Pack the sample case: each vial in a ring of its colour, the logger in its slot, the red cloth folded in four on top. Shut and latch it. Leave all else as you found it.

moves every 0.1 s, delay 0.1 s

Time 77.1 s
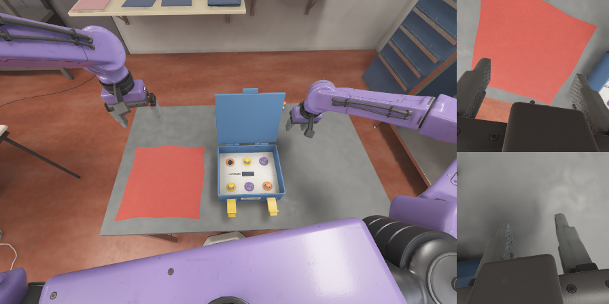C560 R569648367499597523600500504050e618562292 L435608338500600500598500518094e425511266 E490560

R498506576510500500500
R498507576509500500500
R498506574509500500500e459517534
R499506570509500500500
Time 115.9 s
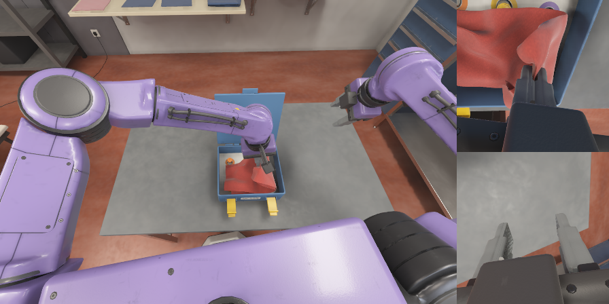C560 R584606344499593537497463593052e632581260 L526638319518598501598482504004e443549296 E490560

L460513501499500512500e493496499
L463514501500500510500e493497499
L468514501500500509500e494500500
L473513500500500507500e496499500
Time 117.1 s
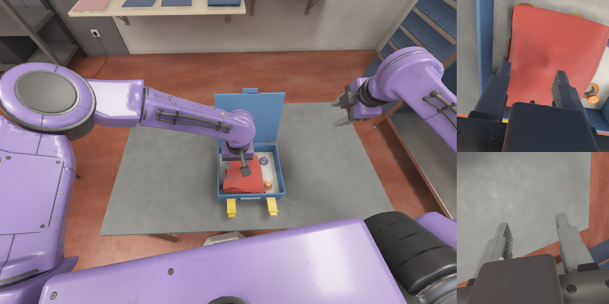C560 R584606344499593537497463593052e632581260 L507645319500600500600500504050e439547295 E490560

L497489499
L490478499500500500540
L474470499500500500540e472480491
L457470498500500500514e457479487
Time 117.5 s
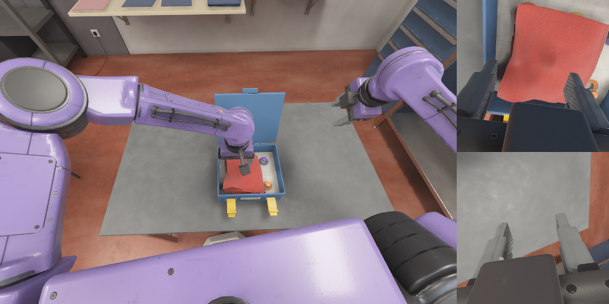C560 R584606344499593537497463593052e631581260 L505639319500600500600500504090e436543293 E490560

L441478498e445483484
L431486497e440487480
L426493497e438492477
L425495497e439495473
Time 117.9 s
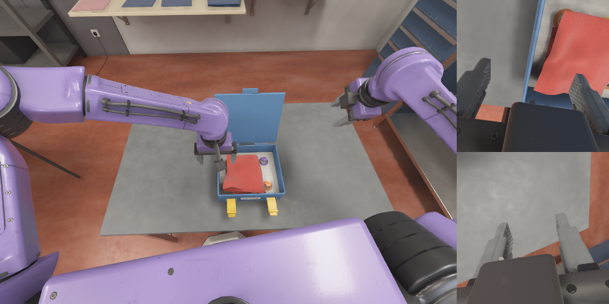C560 R584606344499593537497463593052e632581260 L485634318501600501600499504094e418538287 E490560

L425496496499500501500e440499469
L426496496e442502465
L427496496e445505462
L431496496e451506461
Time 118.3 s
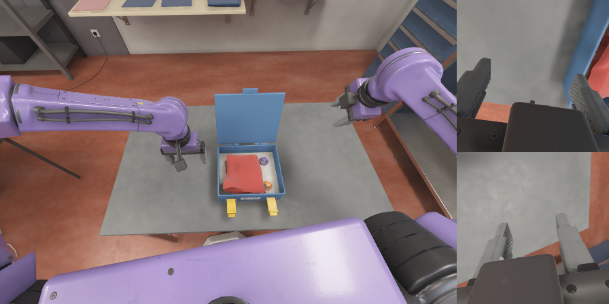C560 R584606344499593537497463593052e632581260 L462632317501600500600499504094e398538277 E490560

L442497497e461507466
L456498497
L473499499
hold
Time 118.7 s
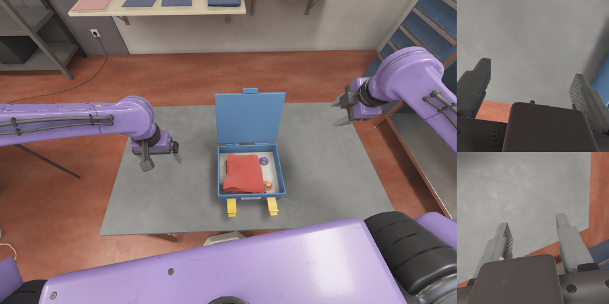C560 R584606344499593537497463593052e632581260 L446631316501600500600499504094e388540267 E490560

hold
hold
hold
hold
B496500500
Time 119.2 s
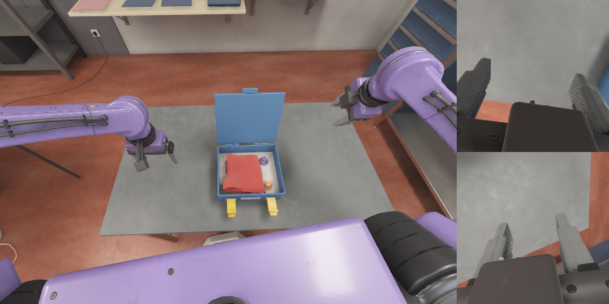C560 R584606344499593537497463593052e632581260 L445631316500600500600500504094e387540266 E490560

B485500500
B470500500
B455500500
L501497493 B445500501
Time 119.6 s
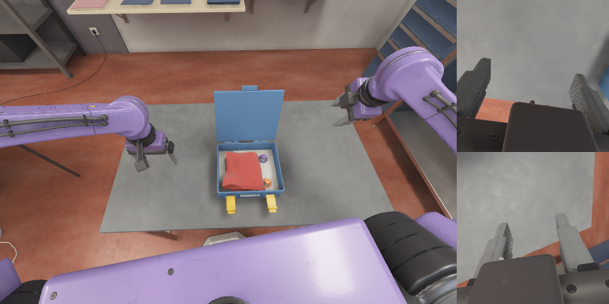C561 R584606344499593536497464593052e632581257 L445631315500600499600500504094e388540264 E490560

B439500500
B439500500
B445500500
B456500500
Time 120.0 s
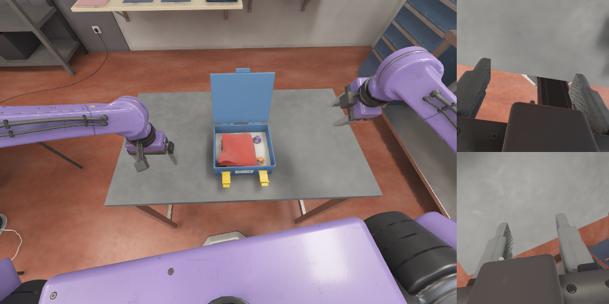C560 R584606345499593537497463593052e632581261 L445631316500600500600500504094e387540267 E490560

B470500500
B486500500
hold
hold
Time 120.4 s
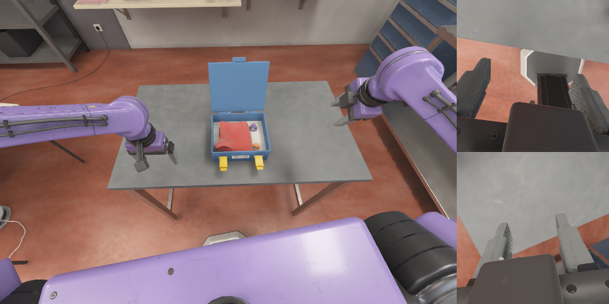C560 R584605345499593538497462593052e631581262 L445631316500600500600500504094e387540268 E490560

hold
hold
hold
hold
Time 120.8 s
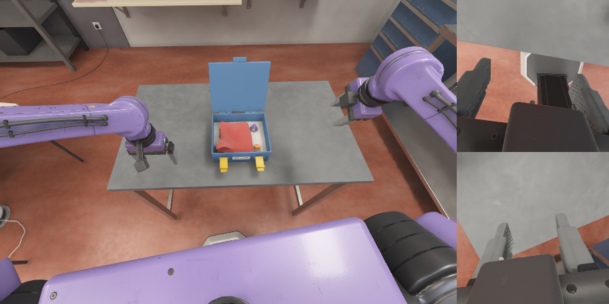C560 R584606344499593537497463593052e632581259 L445631315500600500600500504094e387540266 E490560

hold
hold
hold
hold
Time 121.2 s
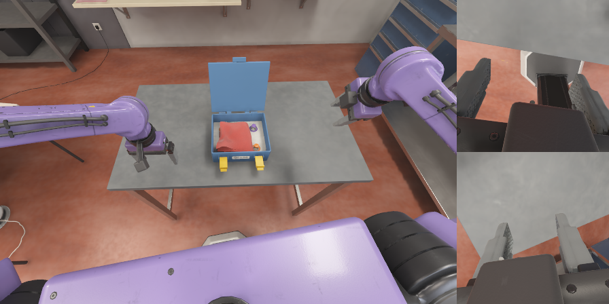C560 R584606344499593537497463593052e632581260 L445631316500600500600500504094e387540266 E490560

hold
R491498506
R481497515
R467494527
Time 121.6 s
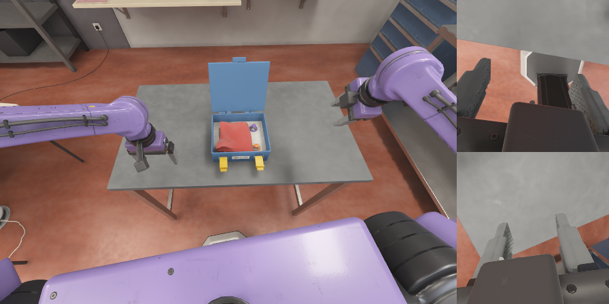C560 R583606345499593537497463593052e632578262 L445631316500600500600500504094e387540267 E490560

R456492535
R448490540
R445490542
R444490543
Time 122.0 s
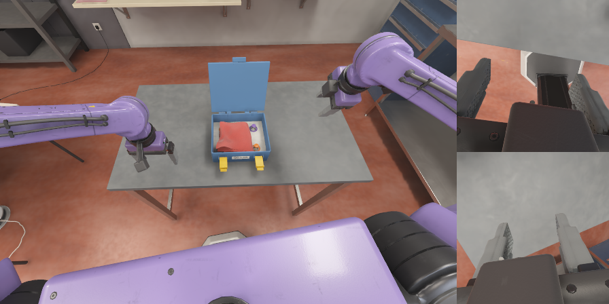C560 R570603356499593537497463593052e626557277 L445631316500600500600500504094e387540266 E490560

R443489544
R443489544e450461549
R442489544
R442490544501499501500
